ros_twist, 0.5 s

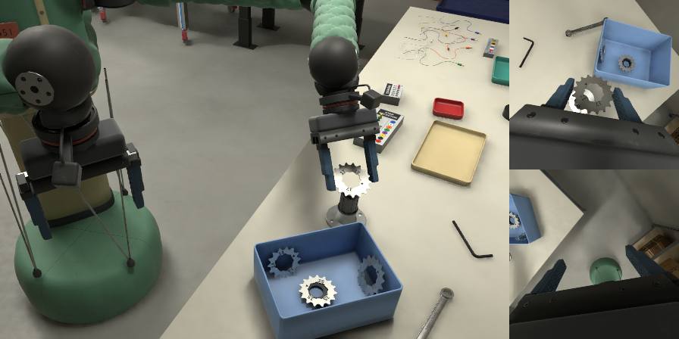R 888 -9 243, 0 0 -100, 0 -100 0, 110. L 899 423 132, 58 -11 -81, -21 -98 -2, 71. Camera 1383 -39 690, -67 37 -64, 48 88 1

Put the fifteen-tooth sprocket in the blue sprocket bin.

right_twist: {linear: {x: 0.000, y: -0.001, z: 0.000}, angular: {x: 0.00, y: 0.00, z: 0.00}}
right_gripper: {position: 0.110}
left_twist: {linear: {x: 0.042, y: -0.050, z: 0.007}, angular: {x: 0.19, y: 0.68, z: 0.07}}
left_gripper: {position: 0.063}
